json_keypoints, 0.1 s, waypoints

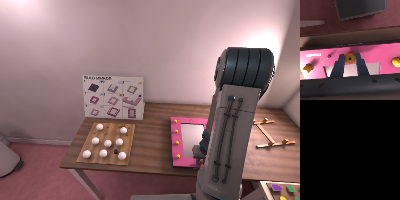R 335 -123 56, 0 -1 -100, 10 100 -1, 24. Base. Camera 8 148 782, 75 -2 -67, -2 -100 0
{"arm": {"points": [334.3, -122.3, 175.9, 332.5, -145.1, 56.1, 336.8, -101.5, 55.7]}, "base": [0.0, 0.0, 0.000]}

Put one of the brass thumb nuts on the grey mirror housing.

{"arm": {"points": [334.1, -122.5, 171.6, 333.5, -133.5, 51.7, 335.8, -113.7, 51.6]}}
